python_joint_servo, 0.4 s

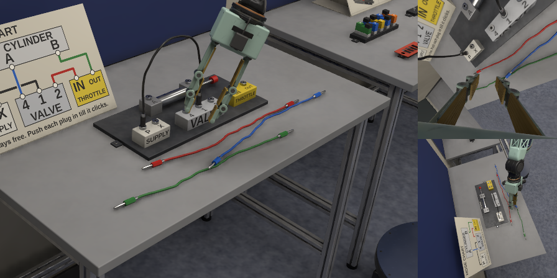R joints 31 42 99 34 17 74, 862 -438 147, 44 -8 -89, -61 71 -36, 53. Torso joints 155. Camera 1991 543 977, -65 -55 -52, -68 73 8
arm.servo_j([0.543, 0.731, 1.730, 0.595, 0.292, 1.298])
arm.gripper.move(0.053)
torso.move(0.155)

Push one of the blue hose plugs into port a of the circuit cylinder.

arm.servo_j([0.607, 0.739, 1.797, 1.213, 0.380, 0.872])
arm.gripper.move(0.060)
